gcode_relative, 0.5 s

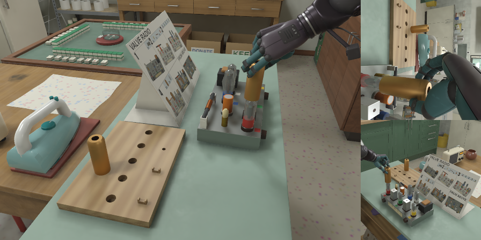R 450 -166 237, 43 -44 -79, 71 70 -1, 34, tips 15 22 124, 23 72 125, 6 71 125, -10 43 56, -22 42 51. Base. Camera 476 513 525, 21 -80 -56, -97 -24 -1

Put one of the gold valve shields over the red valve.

G91 G1 X0.4 Y0.4 Z-39.7 A0.6 B0.5 C0.0 S19.2
